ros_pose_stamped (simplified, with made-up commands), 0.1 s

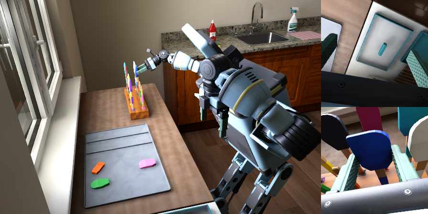R 285 -813 222, 91 -16 -39, -18 -98 0, 51. L 353 239 385, 0 0 -100, 0 100 0, 110. Base. Camera 810 948 903, -32 -83 -47, -92 38 -6
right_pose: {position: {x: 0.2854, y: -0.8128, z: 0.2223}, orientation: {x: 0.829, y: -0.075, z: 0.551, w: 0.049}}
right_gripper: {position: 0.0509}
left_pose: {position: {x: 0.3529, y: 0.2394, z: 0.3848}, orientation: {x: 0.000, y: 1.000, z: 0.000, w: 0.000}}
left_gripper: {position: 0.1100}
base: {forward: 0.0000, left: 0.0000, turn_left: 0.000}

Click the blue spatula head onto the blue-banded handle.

right_pose: {position: {x: 0.2857, y: -0.8135, z: 0.2270}, orientation: {x: 0.834, y: -0.076, z: 0.545, w: 0.046}}
right_gripper: {position: 0.0376}
left_pose: {position: {x: 0.3533, y: 0.2384, z: 0.3854}, orientation: {x: 0.000, y: 1.000, z: 0.001, w: 0.000}}
base: {forward: 0.0000, left: -0.0001, turn_left: 0.000}
